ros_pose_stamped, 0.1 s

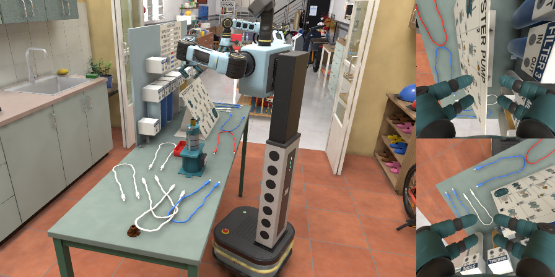R 456 -289 389, 0 -1 -100, 0 100 -1, 22, tips 19 -19 109, 19 19 109, -19 19 109, -19 -19 109. L 514 -3 298, 0 0 -100, 92 39 0, 36, tips 19 26 111, 19 -26 111, -19 -26 111, -19 26 111. Base. Camera -642 1472 722, 52 -76 -40, -82 -58 3
right_pose: {position: {x: 0.4560, y: -0.2888, z: 0.3888}, orientation: {x: 0.001, y: -1.000, z: 0.003, w: 0.000}}
right_gripper: {position: 0.0218}
right_thumb: {thumb_x: 0.0186, thumb_y: -0.0191, thumb_z: 0.1092}
right_index: {index_x: 0.0186, index_y: 0.0189, index_z: 0.1091}
right_middle: {middle_x: -0.0186, middle_y: 0.0195, middle_z: 0.1093}
right_ring: {ring_x: -0.0186, ring_y: -0.0194, ring_z: 0.1093}
left_pose: {position: {x: 0.5135, y: -0.0031, z: 0.2978}, orientation: {x: -0.552, y: -0.834, z: -0.002, w: 0.001}}
left_gripper: {position: 0.0363}
left_thumb: {thumb_x: 0.0185, thumb_y: 0.0262, thumb_z: 0.1109}
left_index: {index_x: 0.0186, index_y: -0.0263, index_z: 0.1107}
left_middle: {middle_x: -0.0186, middle_y: -0.0264, middle_z: 0.1110}
left_ring: {ring_x: -0.0186, ring_y: 0.0263, ring_z: 0.1111}
base: {forward: 0.0000, left: 0.0000, turn_left: 0.000}

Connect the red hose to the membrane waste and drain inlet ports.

right_pose: {position: {x: 0.4560, y: -0.2888, z: 0.3887}, orientation: {x: 0.001, y: -1.000, z: 0.003, w: 0.000}}
right_thumb: {thumb_x: 0.0186, thumb_y: -0.0188, thumb_z: 0.1091}
right_index: {index_x: 0.0186, index_y: 0.0189, index_z: 0.1095}
right_middle: {middle_x: -0.0186, middle_y: 0.0201, middle_z: 0.1095}
right_ring: {ring_x: -0.0186, ring_y: -0.0194, ring_z: 0.1094}
left_pose: {position: {x: 0.5128, y: -0.0039, z: 0.2642}, orientation: {x: -0.556, y: -0.831, z: 0.001, w: -0.003}}
left_gripper: {position: 0.0361}
left_thumb: {thumb_x: 0.0185, thumb_y: 0.0264, thumb_z: 0.1110}
left_index: {index_x: 0.0186, index_y: -0.0261, index_z: 0.1113}
left_middle: {middle_x: -0.0186, middle_y: -0.0261, middle_z: 0.1112}
left_ring: {ring_x: -0.0186, ring_y: 0.0268, ring_z: 0.1113}
base: {forward: -0.0001, left: 0.0000, turn_left: 0.000}
